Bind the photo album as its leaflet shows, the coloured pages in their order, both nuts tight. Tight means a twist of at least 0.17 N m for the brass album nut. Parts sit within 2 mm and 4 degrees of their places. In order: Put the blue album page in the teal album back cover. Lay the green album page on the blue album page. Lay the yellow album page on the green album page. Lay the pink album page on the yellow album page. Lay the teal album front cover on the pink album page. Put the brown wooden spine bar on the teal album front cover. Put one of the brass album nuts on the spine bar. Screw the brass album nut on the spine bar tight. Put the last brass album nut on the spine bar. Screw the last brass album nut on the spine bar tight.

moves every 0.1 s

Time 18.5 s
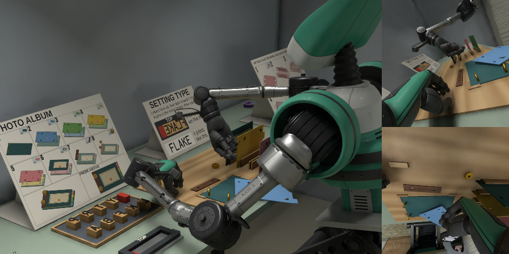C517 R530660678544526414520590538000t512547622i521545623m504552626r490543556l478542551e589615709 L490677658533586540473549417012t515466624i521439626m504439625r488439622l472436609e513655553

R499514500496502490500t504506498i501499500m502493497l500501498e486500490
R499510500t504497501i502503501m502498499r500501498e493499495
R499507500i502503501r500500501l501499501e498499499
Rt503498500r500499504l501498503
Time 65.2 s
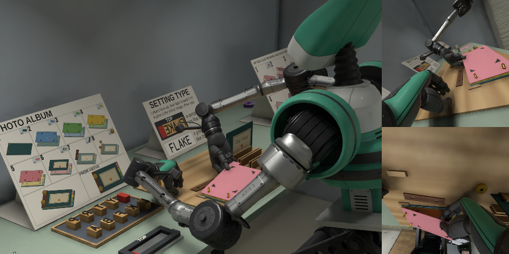C517 R529671679538518409509597523000t516540623i524552625m507552625r490542556l478541551e587606709 L490677657533586540473549417012t515466624i521439626m504439625r488439622l472436609e513654553

Rt500505498i499498499m500497499
Rt500499500i500501500m500501500
R499501501501500500500t500499500i500501500m500501500
R499501501503500501500t500499500i500502500m500502500 Lt496521502
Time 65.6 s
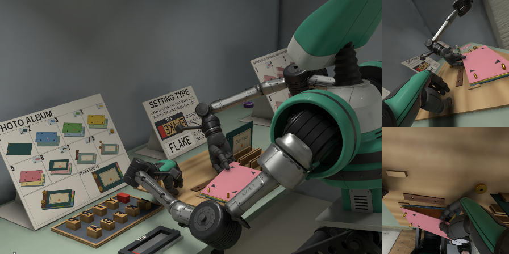C517 R529671679538519409509597524000t516538624i525554625m507553625r490542556l478541551e587606709 L490677657533586540473549417012t515466624i521439626m504439625r488439622l472436609e513654553

R499500500506499502500t500498500i500502500m500502500
R499500500509498503500t500494500i500506500m500507499r500499501l500499501
R498500500513497505500i500506500m500508499r500497503l500499504
R499500500516497506500t499496500i500505500m499506500r500499506l500499503
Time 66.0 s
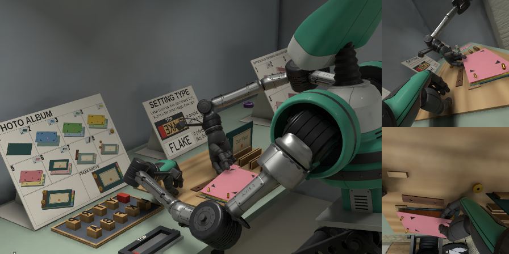C517 R529672679539531413504594535010t516534624i524559625m507559624r490541558l478541553e589602710 L490677658533586540473549417012t515466624i521439626m504439625r488439622l472436609e513654553

R498500501518497506500r500499505l501499506e505477502
R497501502517497506500
R495502503515497505500t500500501i499501501m500501501r500500502l501499504
R494502505512498505500r500500502
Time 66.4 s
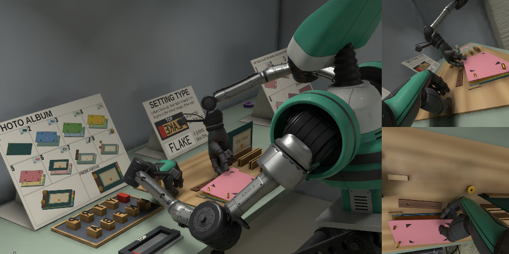C517 R527673681538555426494582557015t515532624i524562625m506562626r490540563l479539559e590594710 L490677658533586540473549417012t515466624i521439626m504439625r488439622l472436609e513655553

R494501507509498504500r500500502 Lt497520502
R495498509507499505500r500500502
R499486509505498509500e514483505
R505472510505498515500 Lt497520503
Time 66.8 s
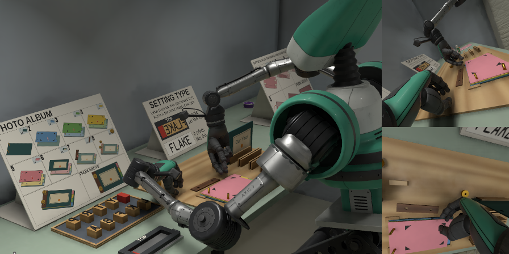C517 R526670684534565432484575564015t515532625i523562626m506562626r490540565l479539559e592590711 L490677658533586540473549417012t516466623i521439626m504439625r488439622l472436609e513655553

R511457511505497522500
R516450512505496527500
R516452520505496528500
R514460531505496526500e570499510
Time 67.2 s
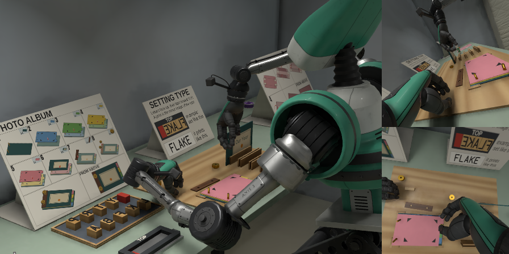C517 R531652692510579439456558568015t515532625i523562626m506562626r490540566l479539559e617581718 L490677658533586540473549417012t515467624i521439626m504439625r488439622l472436609e513655553

R512471544505496524500e563510506
R510478552505497523500e556519503
R510483556505497522500e550524500
R511486557505497523500e544527497
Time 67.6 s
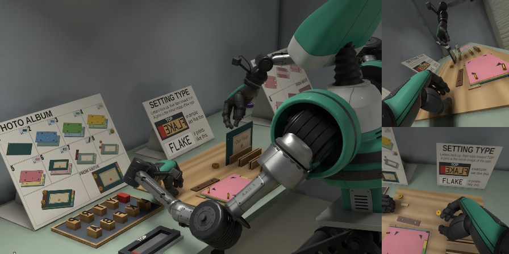C517 R534643710489582444438538569015t515532625i523562626m506562626r490540566l479539559e641587719 L490677658533586540473549417012t515466624i521439626m504439625r488439622l472436609e513654554

R516493555505496525500e546530493
R522501552505496526500 Lt497519503
R528509548505496526500
R530514544505497525500
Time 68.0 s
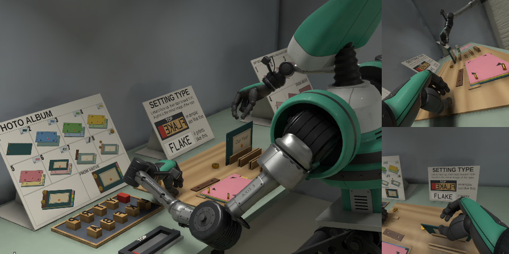C517 R543643733460576448425506566015t515532625i523562626m506562626r490540566l479539559e659600715 L490677658533586540473549417012t515466624i521439626m504439625r488439622l472436609e513655553

R527515536504498520500
R520514527503499513500
R510509515
hold
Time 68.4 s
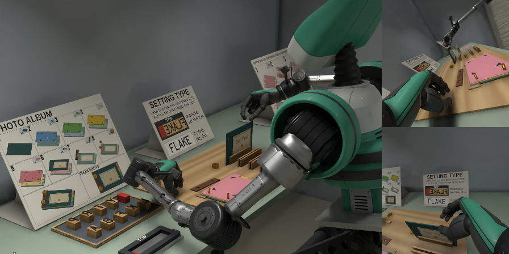C517 R550647743449570450424491565015t515532625i523562626m506562626r490540566l479539559e666605711 L490677658533586540473549417012t515466624i521439626m504439625r488439622l472436609e513655553

hold
R498500499500500500500
hold
hold
R499508497 Lt497520502
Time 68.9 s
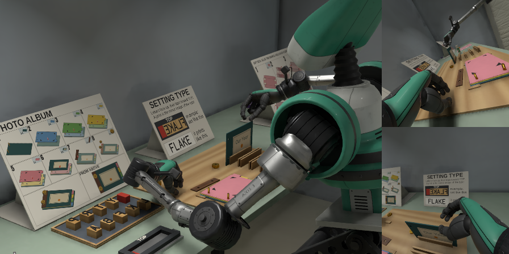C517 R550647743449570450424491565015t515532625i523562626m506562626r490540566l479539559e666605711 L490677657533586540473549417012t515466624i521439626m504439625r488439622l472436609e513655553

R499515494
R499519495
R499518498
R499512501
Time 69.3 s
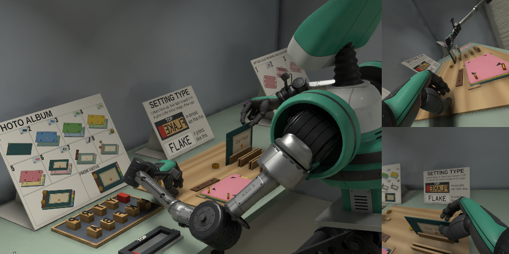C517 R550654741449570450424491564015t515532625i523562626m506562626r490540566l479539559e666605712 L490677658533586540473549417012t515466624i521439626m504439625r488439622l472436609e513655553

R499505501501500500500
hold
R499500500500500500500
hold
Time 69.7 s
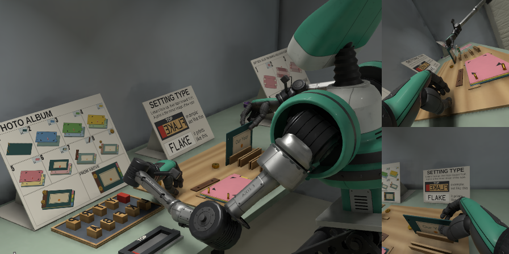C517 R550655741449570450424490564015t515532625i523562626m506562626r490540566l479539559e666605712 L490677658533586540473549417012t515466624i521439626m504439625r488439622l472436609e513655553

hold
Rt500504500i500496500m500496500 Lt497520503
R499500500t500506500i500494500m500494500
Rt500506500i500494500m500494500
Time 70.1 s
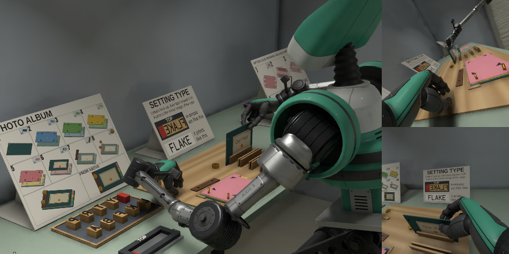C517 R550655741449570450424491564008t515535625i524559626m506559626r490540566l479539559e666605712 L490677658533586540473549417012t515466624i521439626m504439625r488439622l472436609e513655553

Rt500506499i500493499m500494499
Rt500506499i500494499m500494499
Ri500497499m500498499
Rt501515494i498494497m499494497r500501498l500500498
Rt503524489i497489495m499490494r500500497l500500497
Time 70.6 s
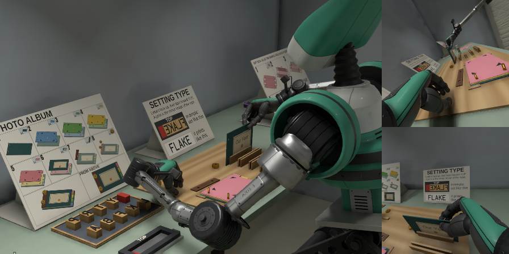C517 R550655741449570450424491564000t515540625i524554625m506554625r490540565l479539559e666605712 L490677658533586540473549417012t515466624i521439626m504439625r488439622l472436609e513655553

Rt503526487i497488494m499488493r500500497l501500497
Rt503525488i497487494r500500497l501501497
R499499500t503524489r500500497
R498494499r500500497l500500498
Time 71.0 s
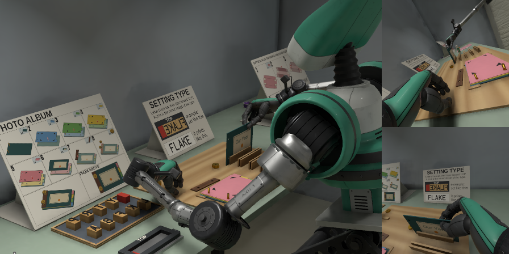C517 R550655741449570450424491564000t515541624i523554625m506554625r490540561l479540555e666605712 L490677658533586540473549417012t515466624i521439626m504439625r488439622l472436609e513655553

R497486498r500500497l500500498
R495474495
R494467493r500501498l500501498
R495475495
